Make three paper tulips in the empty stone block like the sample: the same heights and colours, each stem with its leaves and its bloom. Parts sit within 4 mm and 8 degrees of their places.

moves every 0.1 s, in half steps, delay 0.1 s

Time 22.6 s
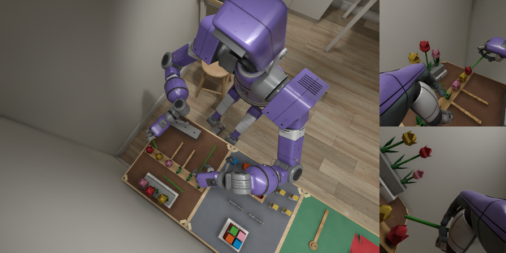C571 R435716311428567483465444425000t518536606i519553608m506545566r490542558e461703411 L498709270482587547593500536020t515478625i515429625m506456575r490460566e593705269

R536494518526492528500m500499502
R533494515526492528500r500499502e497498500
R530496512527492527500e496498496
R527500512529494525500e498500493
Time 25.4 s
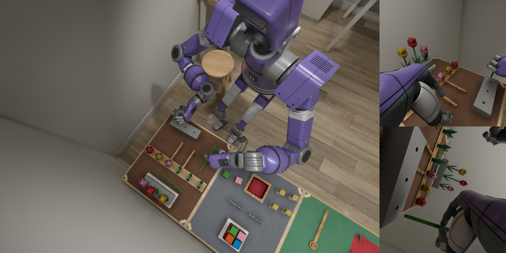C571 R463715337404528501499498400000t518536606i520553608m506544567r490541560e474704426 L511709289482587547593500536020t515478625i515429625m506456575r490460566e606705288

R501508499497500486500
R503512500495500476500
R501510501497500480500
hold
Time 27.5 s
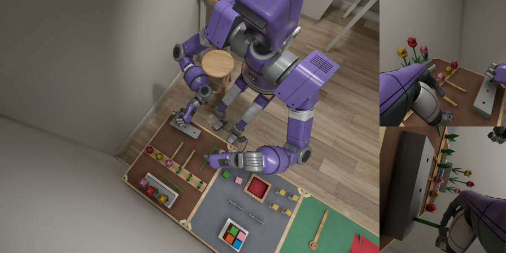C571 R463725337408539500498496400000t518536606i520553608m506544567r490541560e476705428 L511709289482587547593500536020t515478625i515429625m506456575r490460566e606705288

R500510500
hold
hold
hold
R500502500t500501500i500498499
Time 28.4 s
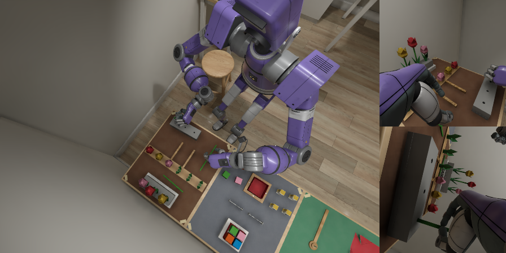C571 R463727337408539500498496400000t518536606i519554608m506544567r490541560e477706429 L511709289482587547593500536020t515478625i515429625m506456575r490460566e606705288

Rt500494501i499507500m500500502r500500501
Rt500496501i499507500m500500504r500499503
Rt500498500i499506500m500500505r500499504
Rm500500504r500499504
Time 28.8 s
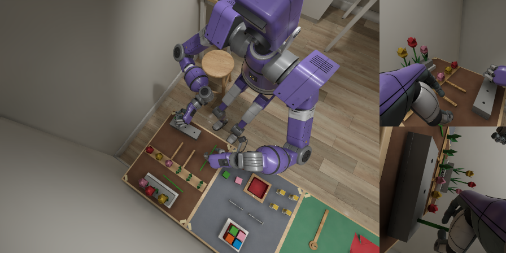C571 R463727337408539500498496400006t518531607i519561608m506543570r490540562e477706429 L511709289482587547593500536020t515478625i515429625m506456575r490460566e606705288

R511496500500502497500t500499500i499502500m500500503r500500503 L498502493501492499500t500505500i500495500
R530486498498502493500t500499500 L496508482503476494500i500494500
R537480494498506484500e507512473 L494512472504466493500
R528478488498508473500i500501500e502510463 L497514469504462493500i500498500
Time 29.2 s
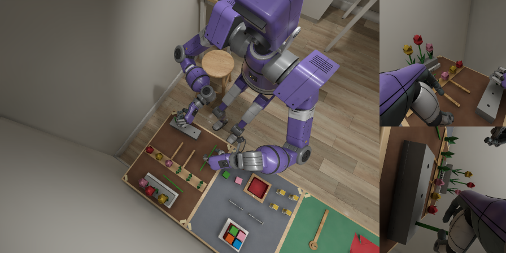C571 R467726337410543501497496400008t518530607i518564608m506543574r490540566e478707428 L511710286479586546589497546026t515481625i515425625m506456575r490460566e606705288

R515478481498510465500 L498514467503460494500
R505476477497510463500 L500516466503460494500
R497474477497508463500 L500514466501460496500
R491474477495506462500 L500516466500460497500
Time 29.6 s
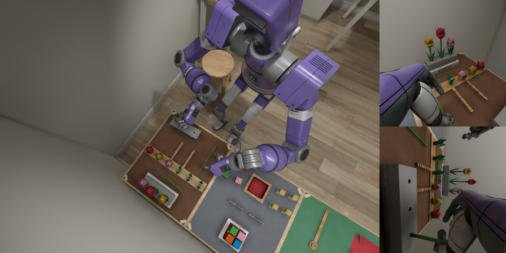C571 R470722333423563506489496401009t518530607i518564608m506543574r490540566e478709420 L510713279470586541572492569027t515482625i515424625m506456575r490460566e606707290

R486474483494504463500 L501516467500460497500
R480476489492504465500 L502516469499462499500
R473476493492502462500 L501518470497460500500
R469478498492502462500 L502520472497460500500
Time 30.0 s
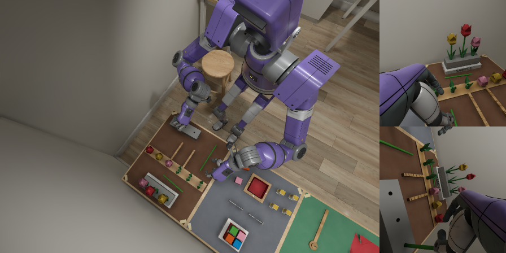C571 R468717330442581505485495401009t518530607i518564608m506543574r490540566e475707416 L510716272461587531550491586027t515482625i515424625m506456575r490460566e605710293

R465478505492500462500 L502520472497460500500
R462480510492500462500 L502522472496460501500
R461482512492500462500 L502524475494460506500
R458486512492500462500 L502526475494462506500
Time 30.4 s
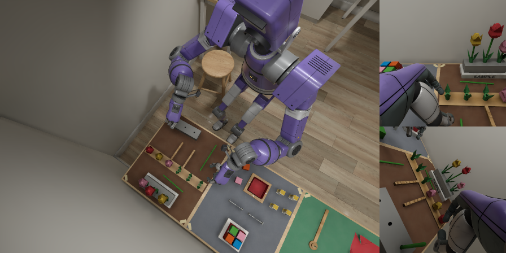C571 R461713331466594500483494402009t518530607i518564608m506543574r490540566e471703419 L510721265453587517523494597027t515482625i515424625m506456575r490460566e603714298

R456486513492500462500e483474529 L502528475494462509500
R455488515494500463500 L501530476493462510500
R454488513492500462500 L501534479493462513500
R455492512494498460500 L498534482493462516500
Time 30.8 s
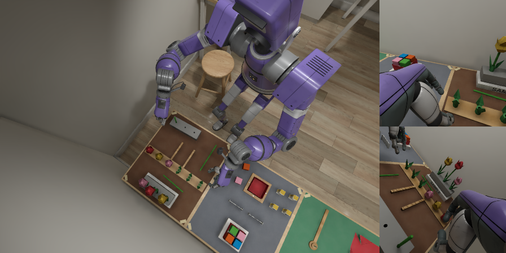C571 R453711333493600495481494402009t518530607i518564608m506543574r490540566e468698425 L510726260445584499496498600027t515482625i515424625m506456575r490460566e601718306

R456494510495500462500 L496534485495464517500
R456494508495500462500 L490534487495466520500
R459496508497502463500 L490526490495474517500e483514534
R459498508498502462500 Le492506517
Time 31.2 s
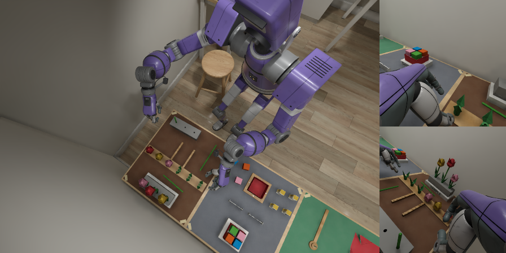C571 R445709335520597491480495402009t518530607i518564608m506543574r490540566e466695425 L508733256437576482472500596027t515482625i515424625m506456575r490460566e597723316

R462500510497502463500 L499504499
R466500512497504463500
R475502512498504470500
hold
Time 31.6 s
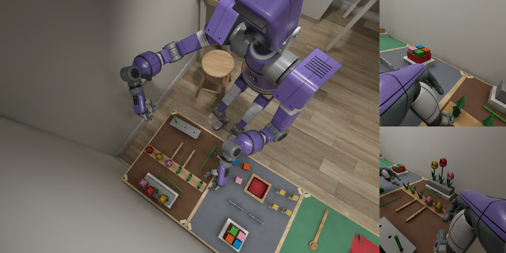C571 R438709337546588488477499403009t518530607i518564608m506543574r490540566e464694420 L508734255436574479468500595027t515482625i515424625m506456575r490460566e596724319

hold
R500500500
hold
L493508496t500494500i500505500
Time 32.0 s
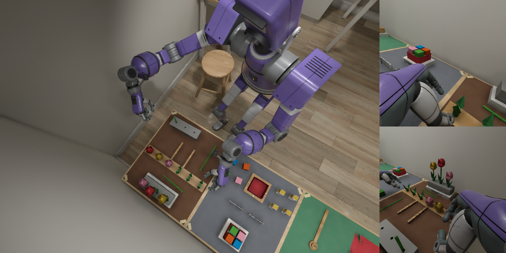C571 R438709338548587488477500403009t518530607i518564608m506543574r490540566e463693419 L508734255436574479469500595027t515482625i515424625m506456575r490460566e596724319

L480522492500498500500
L472532489t500494500i500505500
L467536491t500495500i500505500
L469536489t500495500i500505500
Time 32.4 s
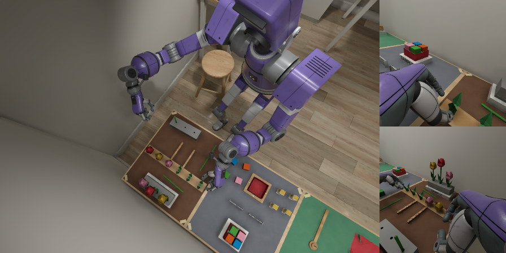C571 R438709338548587488477500403009t518530607i518564608m506543574r490540566e463693419 L504739254437574478468500595019t515476625i515428625m506456574r490460566e593724319

L473532490t500495500i500505500
L483522495t500495500i500505500
L491510497t500495500i500505500
Lt500495500i500505500
